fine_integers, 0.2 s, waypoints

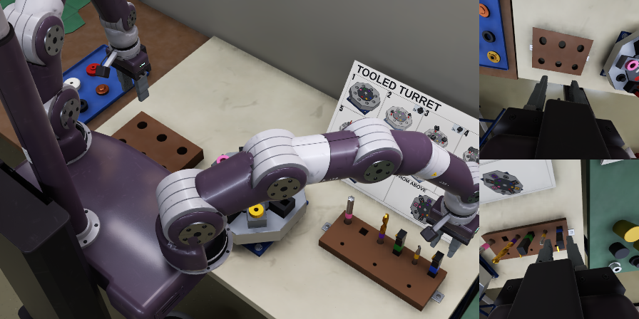R 485 -499 135, 0 0 -100, 0 -100 0, 30. L 331 272 258, 0 0 -100, 1 -100 0, 45. Base. Camera -342 -682 1362, 46 43 -77, 64 -76 -4
48512,-49944,13541,-31387,-7,20,2965,33066,27186,25817,31379,93,-11,4482,0,0,0

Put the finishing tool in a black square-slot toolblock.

48527,-49964,13316,-31380,-144,37,2965,33103,27144,25818,31374,90,-18,4482,4,5,1
